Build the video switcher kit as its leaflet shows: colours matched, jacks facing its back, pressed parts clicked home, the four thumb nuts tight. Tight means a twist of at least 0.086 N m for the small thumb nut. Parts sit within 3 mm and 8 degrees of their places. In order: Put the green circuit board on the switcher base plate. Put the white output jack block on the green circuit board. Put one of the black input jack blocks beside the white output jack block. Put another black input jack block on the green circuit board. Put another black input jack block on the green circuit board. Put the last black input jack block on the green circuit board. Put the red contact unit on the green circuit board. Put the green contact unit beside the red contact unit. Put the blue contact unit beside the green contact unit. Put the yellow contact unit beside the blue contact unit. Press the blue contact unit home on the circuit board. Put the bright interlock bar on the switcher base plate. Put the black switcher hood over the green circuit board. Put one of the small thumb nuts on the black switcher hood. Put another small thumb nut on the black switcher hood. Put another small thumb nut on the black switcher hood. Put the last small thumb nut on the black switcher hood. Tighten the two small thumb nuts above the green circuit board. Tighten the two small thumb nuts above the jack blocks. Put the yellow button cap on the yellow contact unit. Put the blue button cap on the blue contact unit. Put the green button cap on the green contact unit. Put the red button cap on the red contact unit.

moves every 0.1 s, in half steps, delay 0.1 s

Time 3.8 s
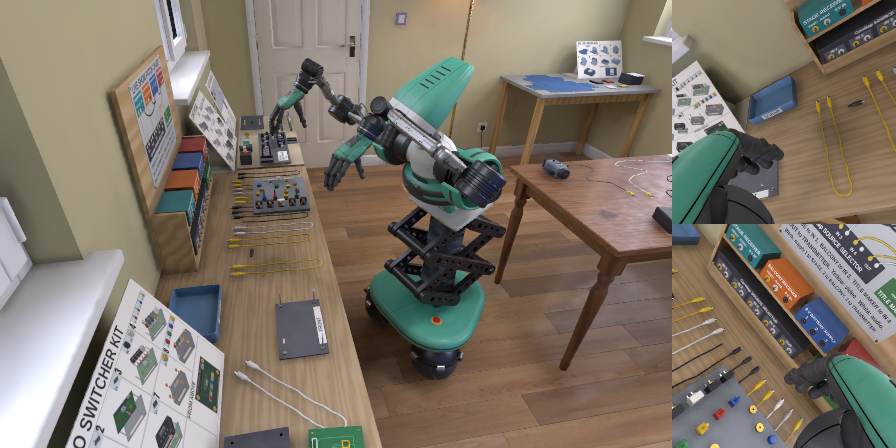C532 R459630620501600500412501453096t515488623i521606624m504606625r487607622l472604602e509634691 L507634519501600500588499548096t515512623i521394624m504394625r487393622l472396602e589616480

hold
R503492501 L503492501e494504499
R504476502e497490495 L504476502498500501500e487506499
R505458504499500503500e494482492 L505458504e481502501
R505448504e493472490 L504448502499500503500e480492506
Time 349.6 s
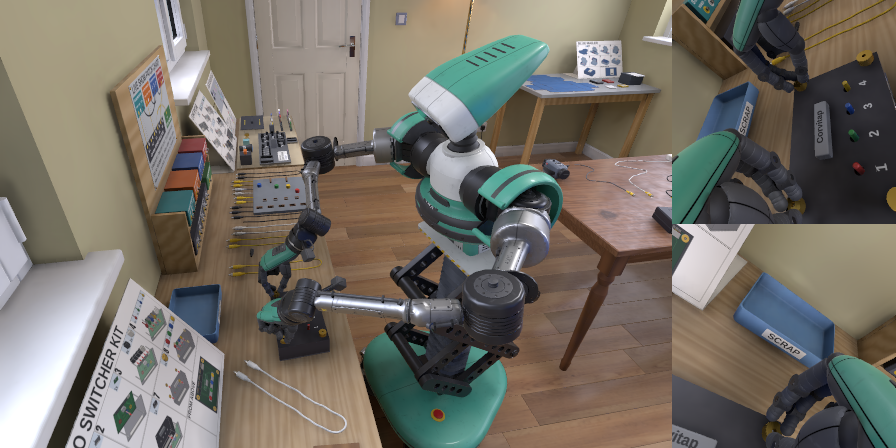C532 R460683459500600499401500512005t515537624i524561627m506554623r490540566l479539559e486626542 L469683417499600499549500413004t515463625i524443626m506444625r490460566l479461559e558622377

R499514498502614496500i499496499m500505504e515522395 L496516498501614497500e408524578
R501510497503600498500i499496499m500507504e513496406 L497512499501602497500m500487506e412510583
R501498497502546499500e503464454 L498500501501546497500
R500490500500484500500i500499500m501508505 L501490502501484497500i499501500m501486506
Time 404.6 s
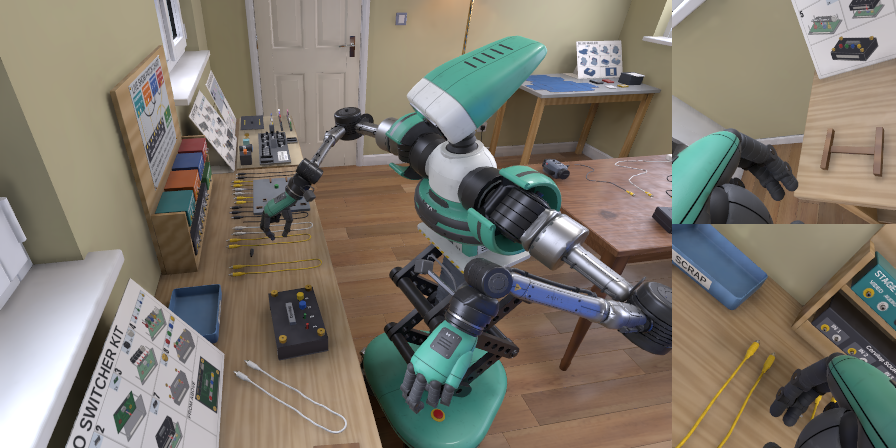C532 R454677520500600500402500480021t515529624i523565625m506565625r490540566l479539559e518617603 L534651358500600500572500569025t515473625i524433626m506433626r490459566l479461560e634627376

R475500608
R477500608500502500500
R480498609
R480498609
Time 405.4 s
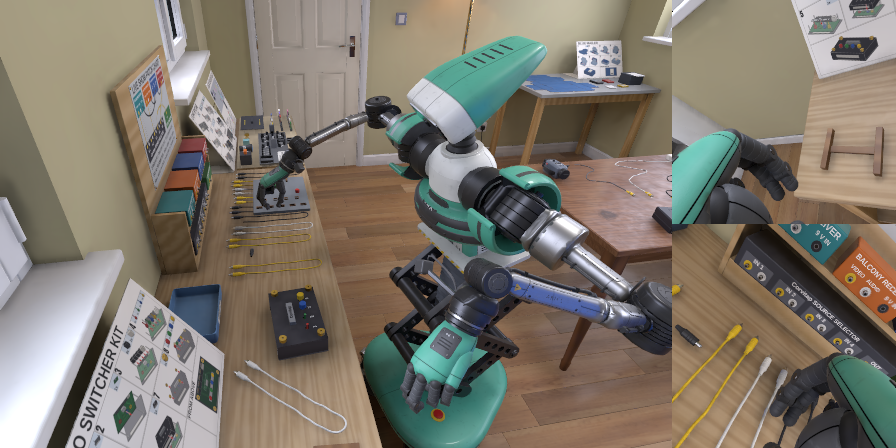C532 R446677566500600500402500481021t515529624i523565625m506565625r490540566l479539559e543612613 L534651358500600500572500569025t515473625i524433626m506433626r490459566l479461560e634627376

R489498610501502502500
R491498611e525500505
R491500611e517506503
R491500611502502499500
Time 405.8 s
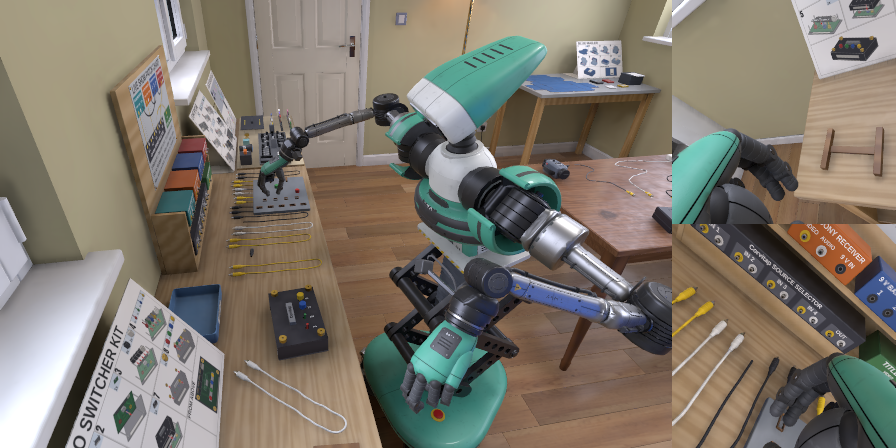C532 R444677589500600500402500482021t515529624i523565625m506565625r490540566l479539559e548611614 L534651358500600500572500569025t515473625i524433626m506433626r490459566l479461560e634626376

R494502611502502499500
R493500609
R493500609
R493502609
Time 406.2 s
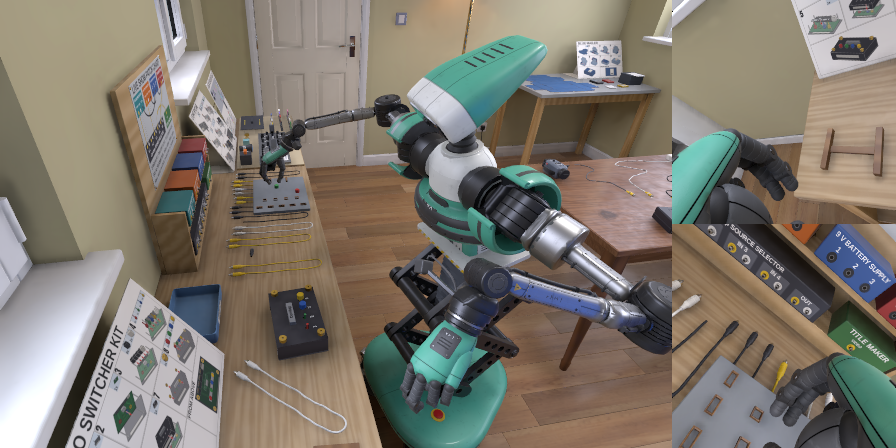C532 R442677610500600500401500483021t515529624i523565625m506565625r490540566l479539559e548612614 L534651358500600500572500569025t515473625i524433626m506433626r490459566l479461560e634626376

R493508602503502501500
R495528577
R496548547
R499554523500500500500
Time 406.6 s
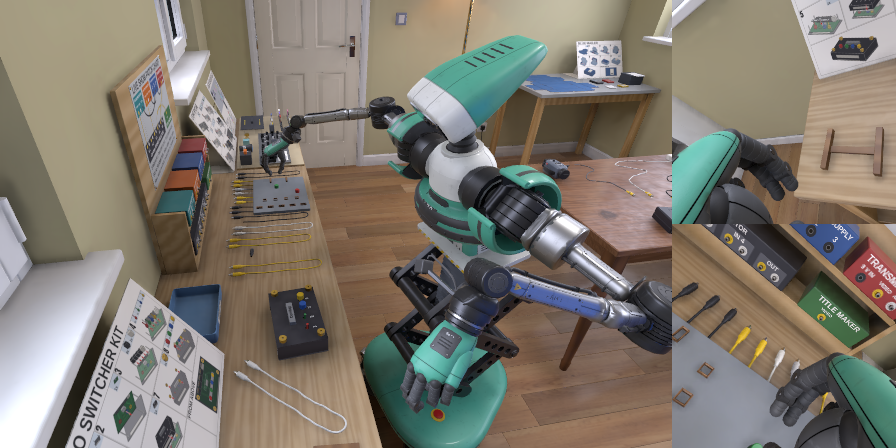C532 R441681631500600500401500484021t515529624i523565625m506565625r490540566l479539559e541614613 L534651358500600500572500569025t515473625i524433626m506433626r490459566l479461560e634626376

R500546507
R500526500
hold
R500500500
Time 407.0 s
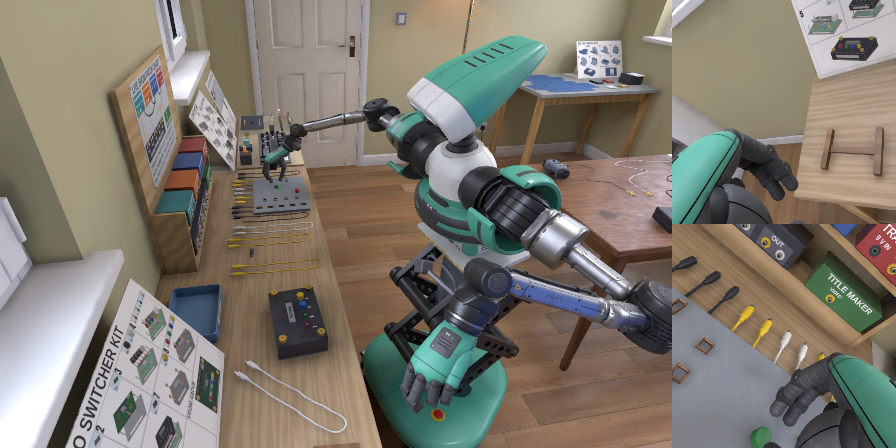C532 R441689633500600500401500484021t515529624i523565625m506565625r490540566l479539559e539615613 L534651358500600500572500569025t515473625i524433626m506433626r490459566l479461560e634626376

hold
R500502500
R502514499500502500500
R503526498
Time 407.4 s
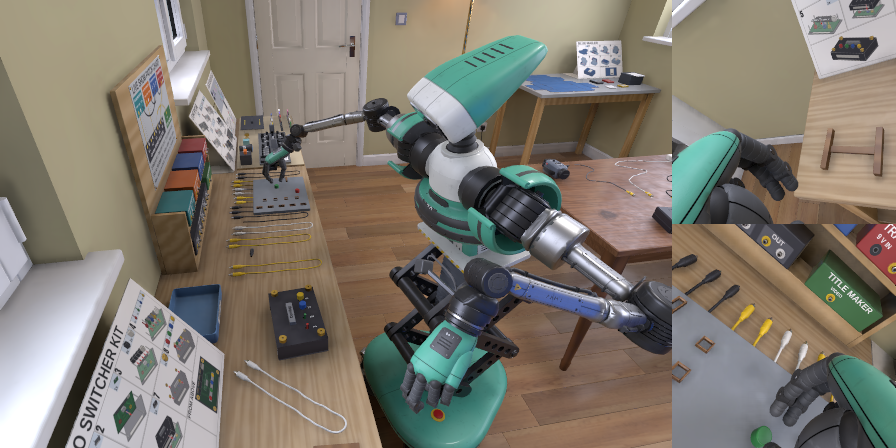C532 R441690633500600500401500484021t515529624i523565625m506565625r490540566l479539559e539615612 L534651358500600500572500569025t515473625i524433626m506433626r490459566l479461560e634626376

R503528498
R502524499
hold
R500504500
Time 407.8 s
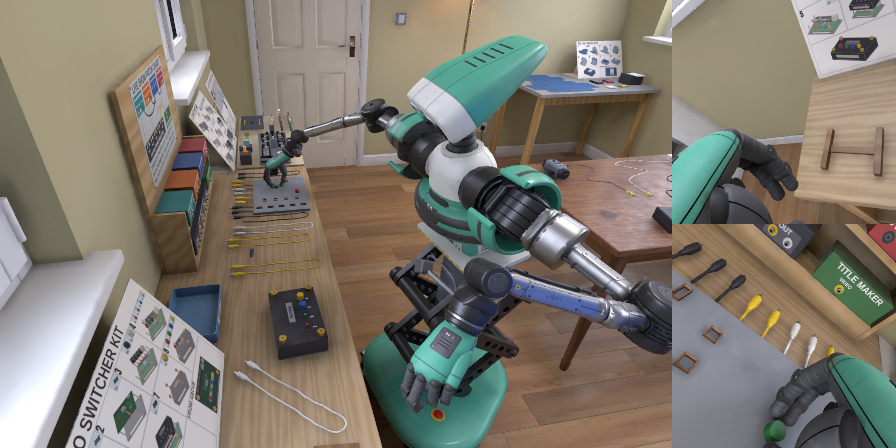C532 R441695633500600500401500485021t515529624i523565625m506565625r490540566l479539559e538616612 L534651358500600500572500569025t515473625i524433626m506433626r490459566l479461560e634626376

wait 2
Rt500502500i500498500m500497500
Rt500505500i500496500m500495500
Rm500495500
Rt500505500i500496500m500495500
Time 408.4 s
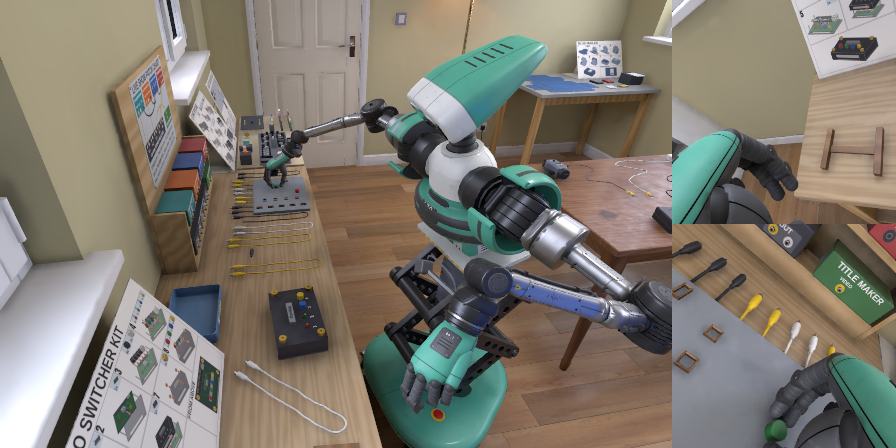C532 R441695633500600500401500485017t515530624i523563625m506562625r490540566l479539559e538616612 L534651358500600500572500569025t515473625i524433626m506433626r490459566l479461560e634626376

Rt500504500i500496500m500495500
Rt500499500i500496500m500500499
Rt500504499i500499500m500498499
Rt501512496i499496498m500495497r500500498l500500499
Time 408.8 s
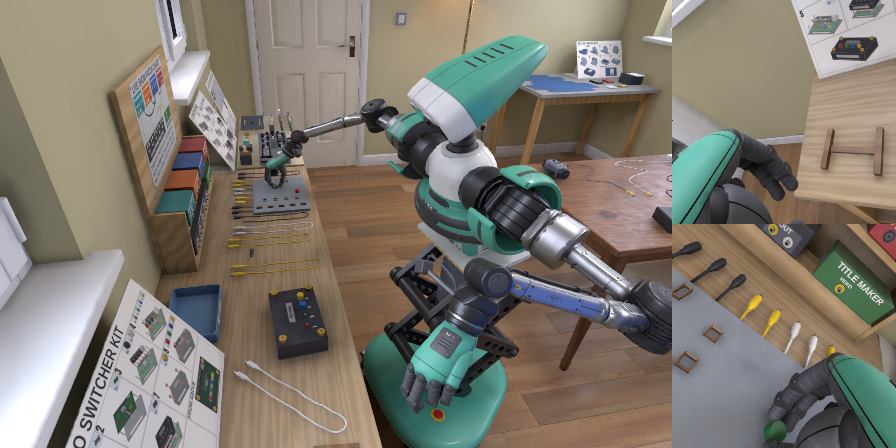C532 R441695633500600500401500485012t515532625i524559626m506559625r490540566l479539559e538616612 L534651358500600500572500569025t515473625i524433626m506433626r490459566l479461560e634626376

Rt502520493i499494497m500491496r500500497l501500497
Rt502516495m500493497
R500498500r500500497l501501497
R500486500m499492497r500500497l501500498
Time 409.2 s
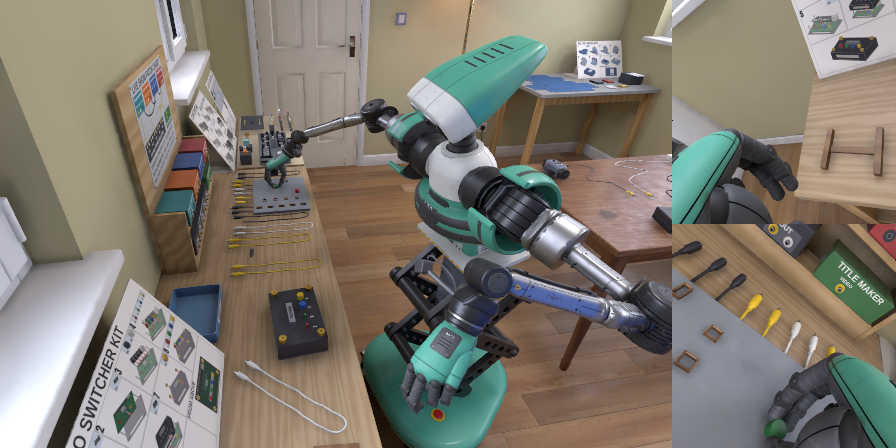C532 R441695633500600500401500485009t515535624i524559625m506558625r490540563l479539557e538616612 L534651358500600500572500569025t515473625i524433626m506433626r490459566l479461560e634626376

R500474500i498493498l500500498
R500464500t501515495r500500497l500500498
R500464500i499492498l500500498e515502504
R500476500i499492497r500501497l500501498
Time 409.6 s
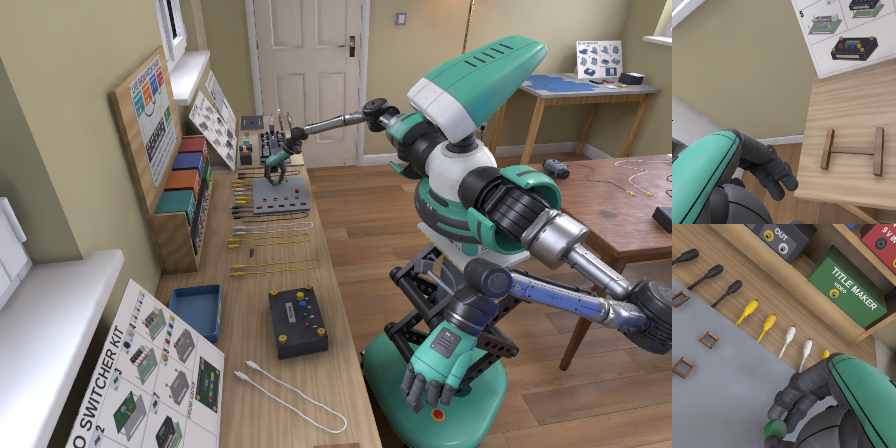C532 R441689633500600500401500485009t516535624i523560625m505558625r490540559l479540554e540615613 L534651358500600500572500569025t515473625i524433626m506433626r490459566l479461560e634626376

Rt501516495l500501498
R500498500t501516494i498492497
Rr499501499l500501499
R502496499
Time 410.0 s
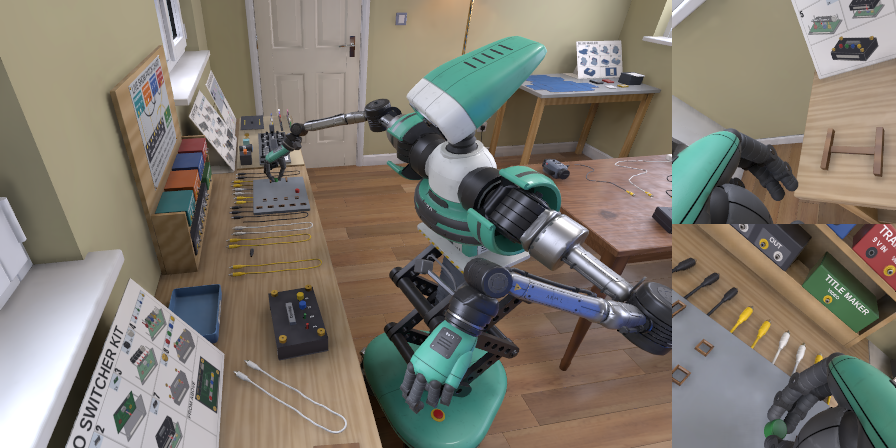C532 R441687633500600500401500485009t515535624i524559625m505558625r490541557l479541552e541615613 L534651358500600500572500569025t515473625i524433626m506433626r490459566l479461560e634627376

R501474497
R500452493r500501499
R502442467
R506448438
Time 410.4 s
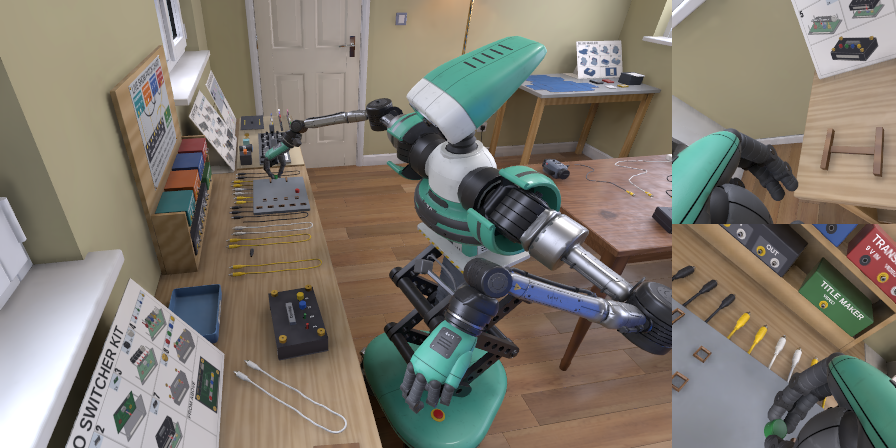C532 R441681632500600500401500485009t515535624i523560625m505558625r490542556l478541551e544614614 L534651358500600500572500569025t515473625i524433626m506433626r490459566l479461560e634627376

R506468411500498500500t501517494i499491497m500492496
R508488395t501518494m500491496
R506498389i498490497
R509500389499498498500e506498501
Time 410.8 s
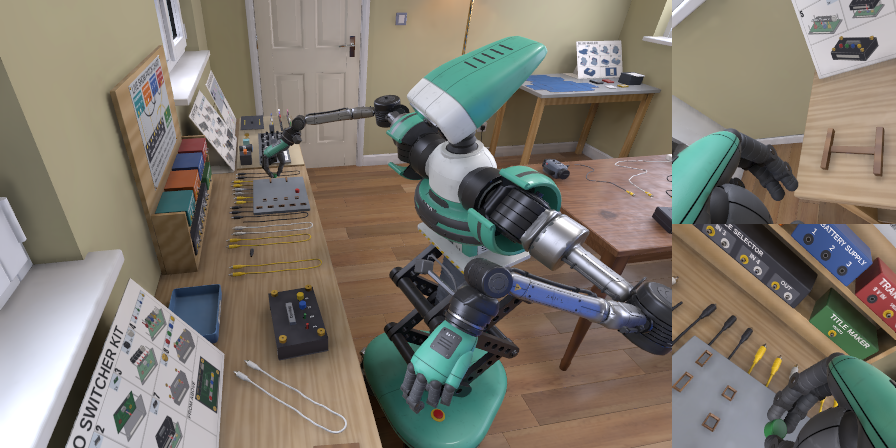C532 R443675612500600501401500484008t515535624i524559625m506558625r490542556l478541551e549611614 L534651358500600500572500569025t515473625i524433626m506433626r490459566l479461560e634627376

R509500389
R509498389
R509500389497498499500
R507500391
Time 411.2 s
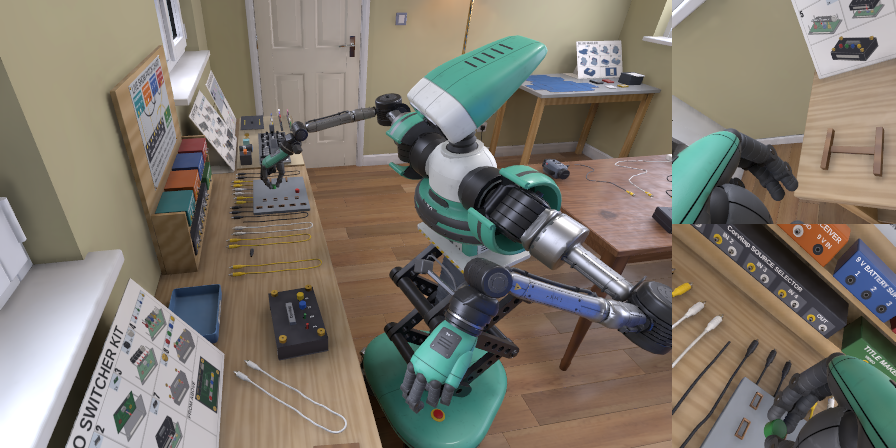C532 R444675589500600501401500483008t515535624i523559625m506558625r490542556l478541551e548610614 L534651358500600500572500569025t515473625i524433626m506433626r490459566l479461560e634626376

R509500389
R510500388
R511500390500498500500
R514500390
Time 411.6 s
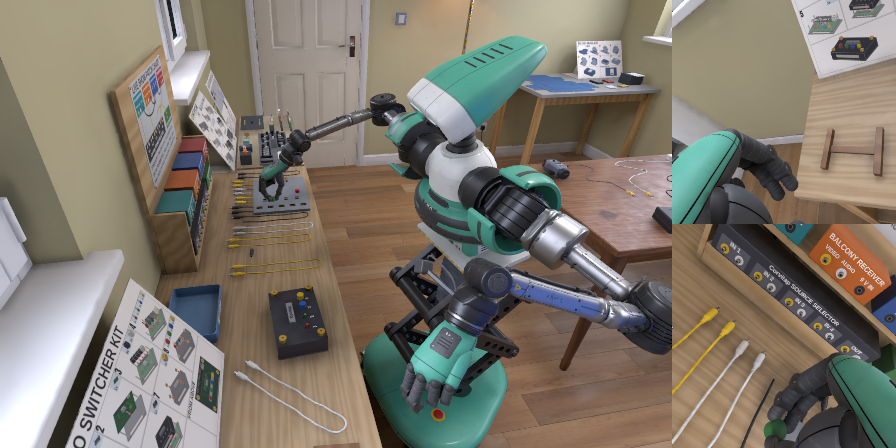C532 R446675566500600500402500483008t515535624i523559625m506558625r490542556l478541551e541611613 L534651358500600500572500569025t515473625i524433626m506433626r490459566l479461560e634626376

R517500391
R518498393499498498500
R518498393
R520500391
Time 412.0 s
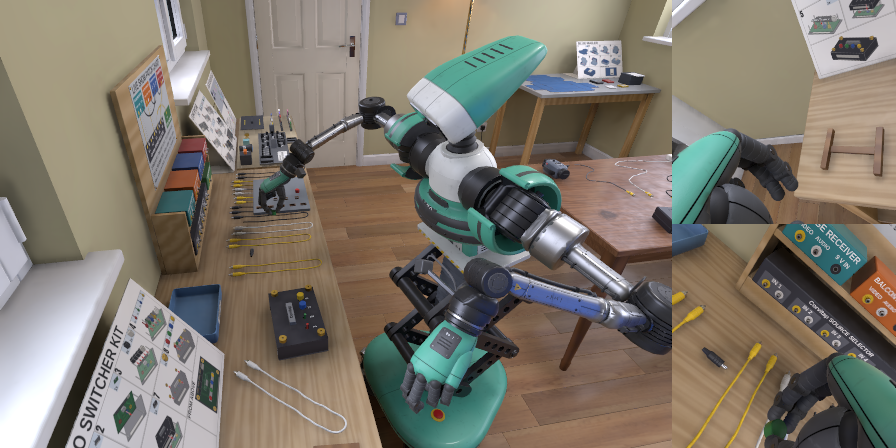C532 R449675545500600500402501481008t515535624i523559625m506558625r490542556l478541551e532613610 L534651358500600500572500569025t515473625i524433626m506433626r490459566l479461560e634626376

R523500392498498501500t500518494i498490496
R525500392
R527500394e427512451
R527500394500498500500e425512440
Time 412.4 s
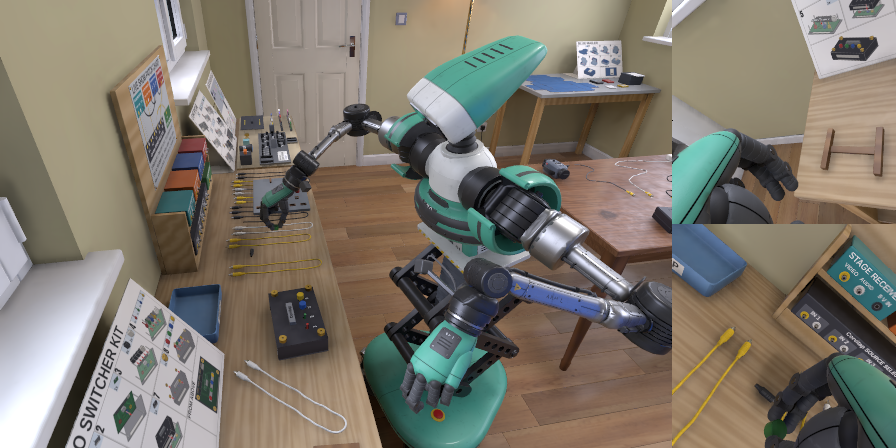C532 R454676520500600499402500480009t514535624i523559625m506558625r490542556l478541551e514618600 L534651358500600500572500569025t515473625i524433626m506433626r490459566l479461560e634626376

R527498394e426514432
R531500394e429518425
R532498395e433516417
R533500397500498500500e440516413
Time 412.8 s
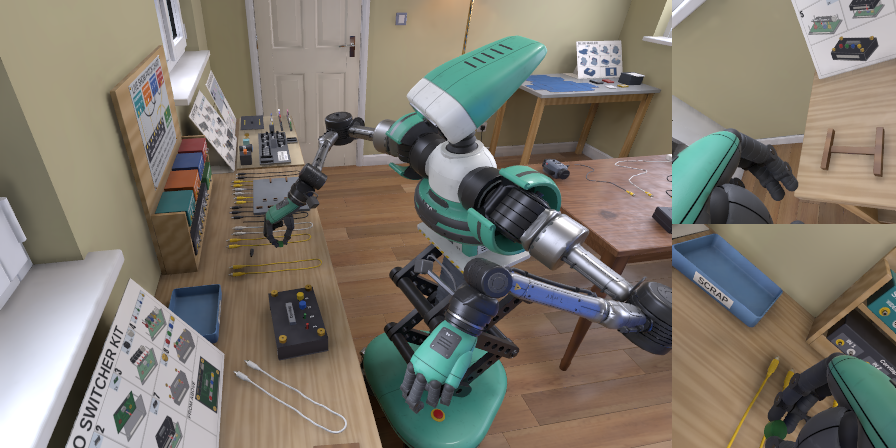C532 R460676497500600500402500480009t514535624i523559625m506558625r490542556l478541551e499621585 L534651358500600500572500569025t515473625i524433626m506433626r490459566l479461560e634627376

R535498396e447514405
R536500395e453512401
R535498396500498500500e461510398
R536500397e469510395
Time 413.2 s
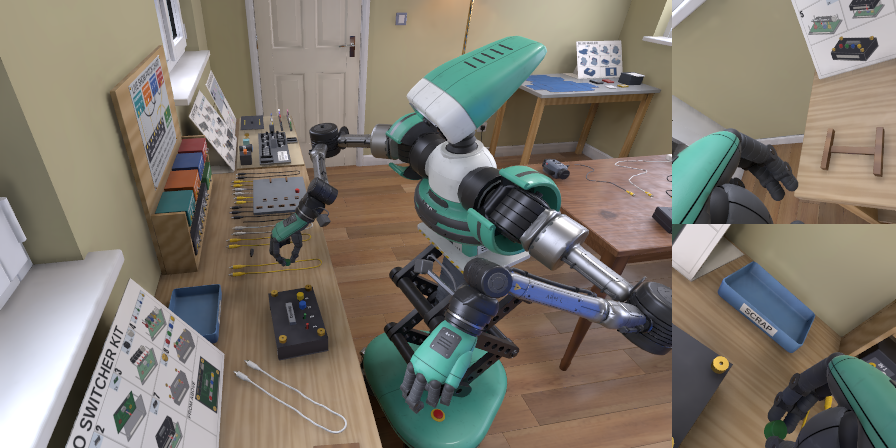C532 R468675475500600500402500479009t514534624i523559625m506558625r490542556l478541551e489624564 L534651358500600500572500569025t515473625i524433626m506433626r490459566l479461560e634626376

R536500397e478510394
R535498396e487508393
R533500400e496508396
R531504408498498501500e503508406
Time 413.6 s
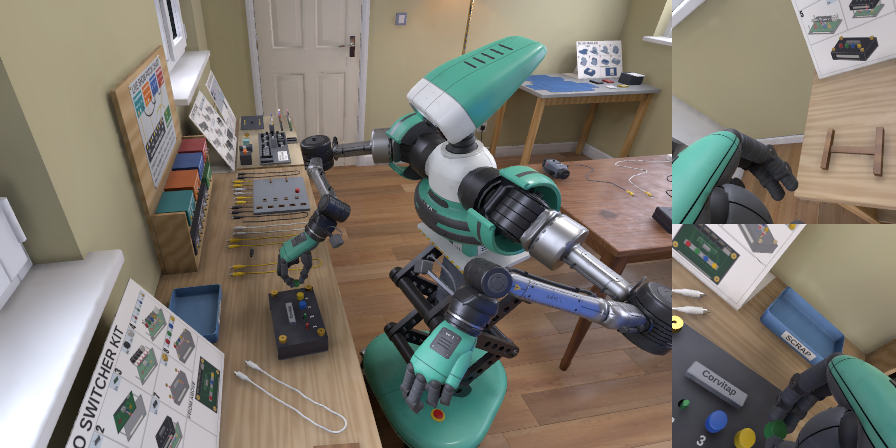C532 R475675453500600500402500478009t514534624i523559625m506558625r490542556l478541551e486626541 L534651358500600500572500569025t515473625i524433626m506433626r490459566l479461560e634626376

R523516438e506510438
R512528468
R505522489
hold
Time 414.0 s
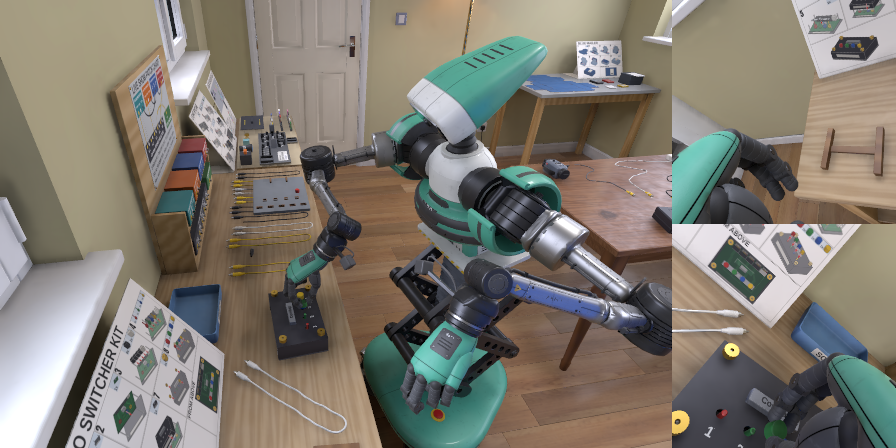C532 R479679441500600500403500478009t514534624i523559625m506558625r490542556l478541551e487628531 L534651358500600500572500569025t515473625i524433626m506433626r490459566l479461560e634627376

hold
hold
R503508493
R505516487501500497500t502519493
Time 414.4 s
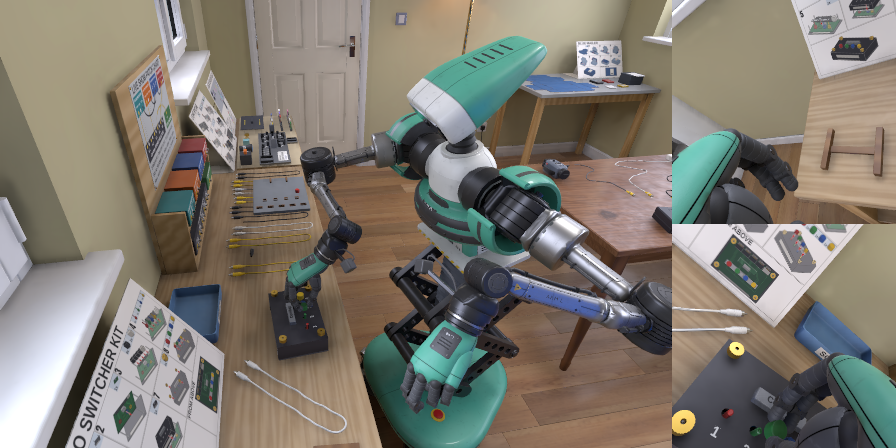C532 R479680441500600500403500477009t514534624i523559625m506558625r490542556l478541551e487628531 L534651358500600500572500569025t515473625i524433626m506433626r490459566l479461560e634627376

R504516488
R498510497
R497506502
R498506504
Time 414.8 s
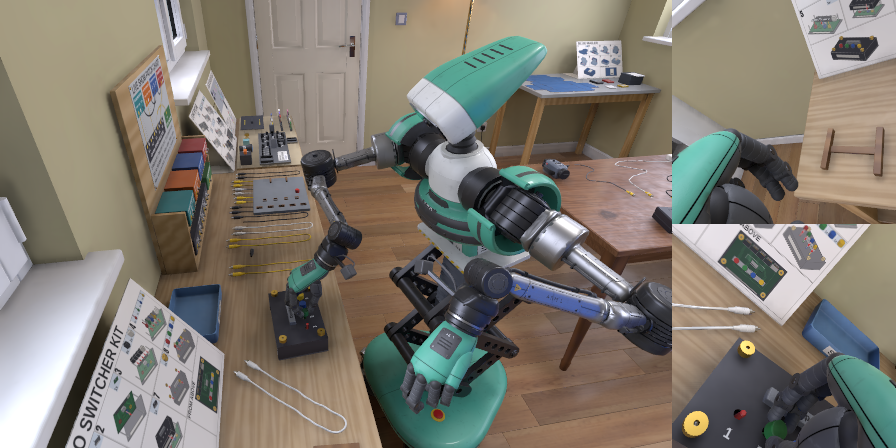C532 R480683439501600500403501477008t514535624i523559625m506558625r490542556l478541551e488630529 L534651358500600500572500569025t515473625i524433626m506433626r490459566l479461560e634627376

R498506501
R498508501
hold
hold
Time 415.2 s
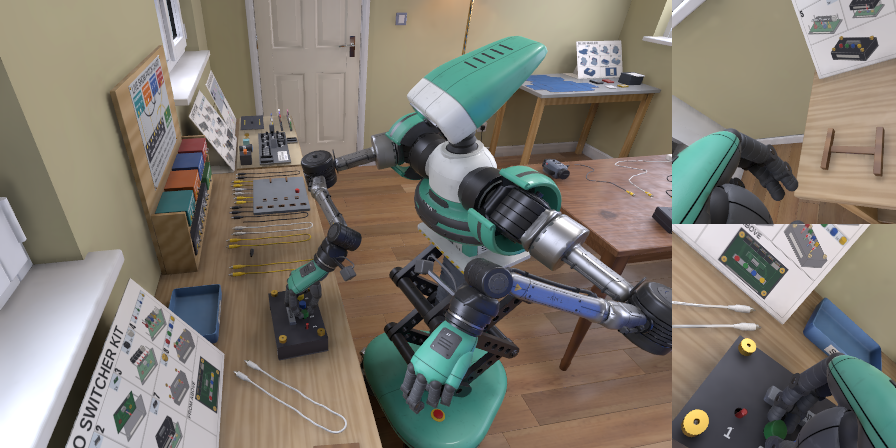C532 R479684439501600500403501477008t514535624i523559625m506558625r490542556l478541551e488630530 L534651358500600500572500569025t515473625i524433626m506433626r490459566l479461560e634627376

R498508501t503519493
R498512501t503520492
R501514502
R499518503
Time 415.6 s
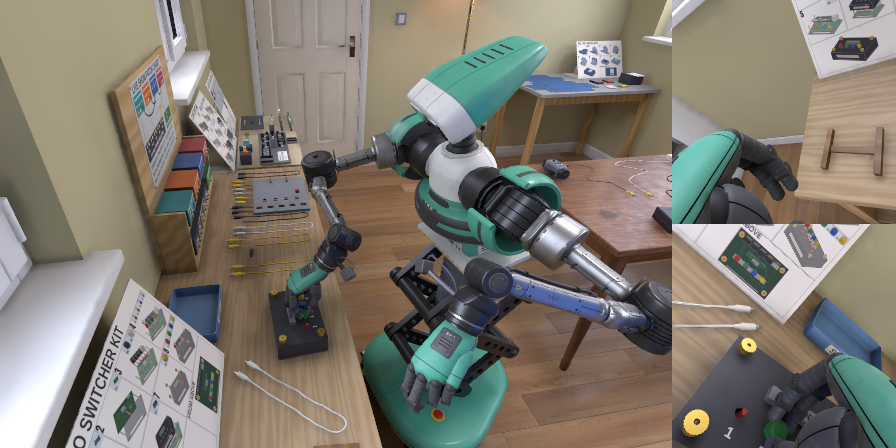C532 R479684439501600500403501477008t515534624i523559625m506557625r490542556l478541551e488631530 L534651358500600500572500569025t515473625i524433626m506433626r490459566l479461560e634627376

R498516501
hold
R498508501
R499504503
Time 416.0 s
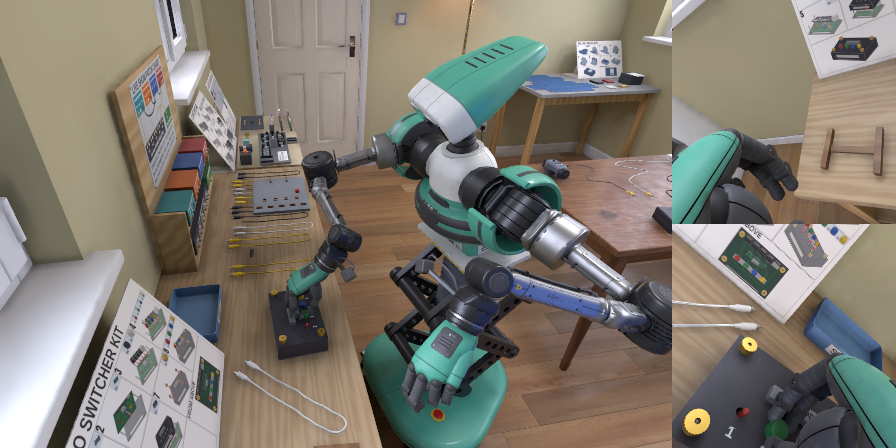C532 R479685439500600499403500477009t515534624i523558625m505557625r490542556l478541551e488631530 L534651358500600500572500569025t515473625i524433626m506433626r490459566l479461560e634627376

R498502501
R498500501
hold
hold
